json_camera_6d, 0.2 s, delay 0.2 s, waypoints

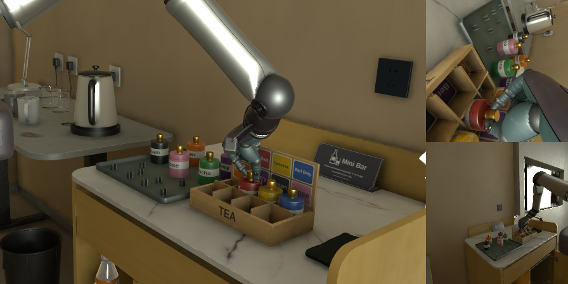R 77 63 1065, 31 76 57, -70 -22 68, 5, tips 15 32 124, 16 59 126, 7 44 67, -10 40 59, -20 38 54. Base. Camera 417, 5 -97 -25
{"arm": {"position": [0.077, 0.063, 1.065], "rotation": [-0.644, 0.609, -0.463, -0.700, -0.225, 0.678], "gripper": 0.005, "thumb": [0.015, 0.032, 0.124], "index": [0.016, 0.059, 0.126], "middle": [0.007, 0.044, 0.067], "ring": [-0.010, 0.040, 0.059], "little": [-0.020, 0.038, 0.054]}, "base": [0.000, 0.000, 0.000]}

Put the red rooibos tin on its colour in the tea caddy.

{"arm": {"position": [0.077, 0.066, 1.066], "rotation": [-0.650, 0.607, -0.458, -0.695, -0.230, 0.681], "gripper": 0.000, "thumb": [0.017, 0.045, 0.120], "index": [0.018, 0.046, 0.122], "middle": [0.007, 0.044, 0.067], "ring": [-0.010, 0.040, 0.059], "little": [-0.020, 0.038, 0.055]}, "base": [0.000, 0.000, 0.000]}
